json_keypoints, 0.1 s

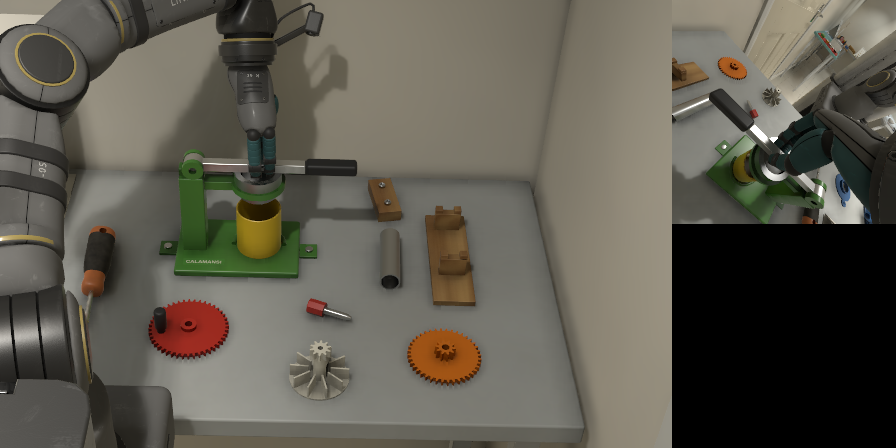R 468 -180 139, 10 -4 -99, -99 -3 -10, 7, tips 14 29 104, 18 49 105, 4 49 105. Base. Camera -568 -226 911, 77 -3 -64, -1 -100 4
{"arm": {"points": [455.9, -176.0, 258.5, 481.5, -180.0, 140.5, 454.2, -180.9, 137.8], "thumb": [13.5, 29.4, 104.2], "index": [18.2, 49.4, 105.3], "middle": [4.0, 49.4, 105.0]}, "base": [0.0, 0.0, 0.000]}

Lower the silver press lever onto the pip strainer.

{"arm": {"points": [454.8, -175.7, 258.1, 476.9, -179.9, 139.8, 457.0, -180.6, 137.8], "thumb": [14.5, 38.4, 101.3], "index": [17.2, 42.4, 103.3], "middle": [4.0, 45.4, 104.0]}, "base": [0.0, 0.1, 0.000]}
